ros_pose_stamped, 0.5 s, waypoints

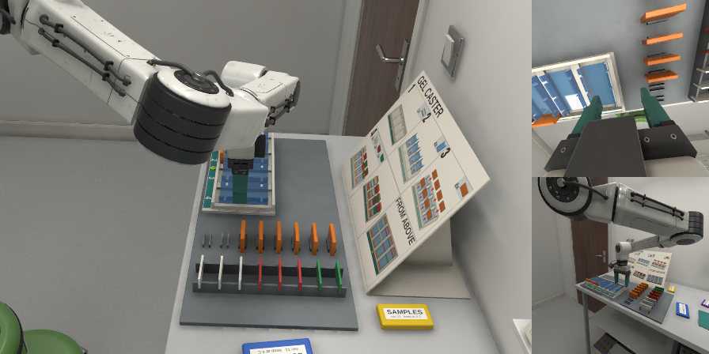R 665 63 88, 0 0 -100, 0 -100 0, 70. Base. Camera 686 -802 707, 3 82 -57, 100 0 5
pose: {position: {x: 0.6647, y: 0.0635, z: 0.0878}, orientation: {x: -1.000, y: 0.002, z: 0.000, w: 0.001}}
gripper: {position: 0.0701}
base: {forward: 0.0000, left: 0.0000, turn_left: 0.000}

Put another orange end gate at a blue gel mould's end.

pose: {position: {x: 0.6734, y: -0.0211, z: 0.0695}, orientation: {x: -1.000, y: 0.003, z: 0.000, w: -0.001}}
base: {forward: 0.0000, left: 0.0001, turn_left: 0.000}
